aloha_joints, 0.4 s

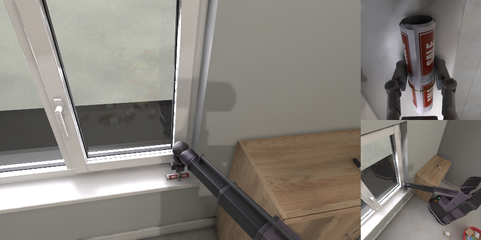R joints -44 159 159 0 -90 116, 623 557 17, 0 0 -100, -95 -31 0, 30. Torso joints 292. Camera -124 511 960, 79 6 -61, 12 -99 5
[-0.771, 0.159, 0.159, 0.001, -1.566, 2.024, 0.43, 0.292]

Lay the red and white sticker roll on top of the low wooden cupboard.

[-0.771, 0.159, 0.159, 0.001, -1.566, 2.024, 0.37, 0.310]
